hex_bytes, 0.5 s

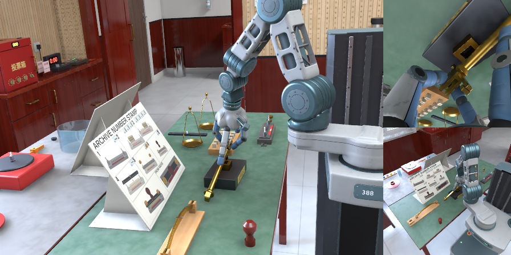R 99 542 1364, -6 96 27, -92 -15 35, 12, tips 0 -13 156, 110 0 150, 0 19 157, -97 0 156. Base. Camera 1413, -2 33 95, 100 7 0

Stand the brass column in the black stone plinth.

9718A34BC8D88E17B7FFF800800800800800800800800800800800800800800800
